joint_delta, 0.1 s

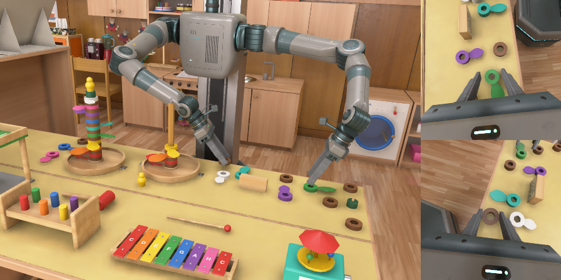R joints 79 -2 -114 86 -85 30 -23, 466 267 37, -16 59 -79, 97 26 0, 49. L joints 89 78 -121 74 129 -61 76, 489 613 51, 6 -42 -90, -99 -14 0, 59. Torso joints 523. Base. Camera 1710 724 639, -86 -36 -37, -40 91 4

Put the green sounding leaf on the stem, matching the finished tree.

R564548504616477503566490 L500500500501499500501500 B500500500
